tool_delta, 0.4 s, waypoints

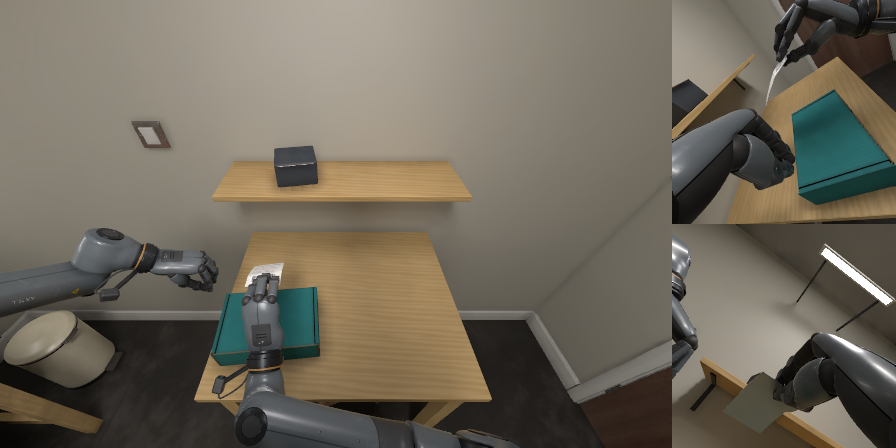R -160 462 321, -9 19 98, -2 -98 19, 0, tips 17 39 124, 24 51 125, 6 52 125, -13 49 121. L -329 545 370, 16 99 6, -93 17 -33, 0, tips 16 -41 123, 24 -52 125, 6 -52 124, -13 -52 121. Base. Head 0 42. Camera 1521, 0 67 74, 100 0 0

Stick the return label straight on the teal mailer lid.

R518458491504498501501t502513496i499492497m500495498r500500500 L500500500500500499500t501497499i500503499m500500500r500500500 E499500
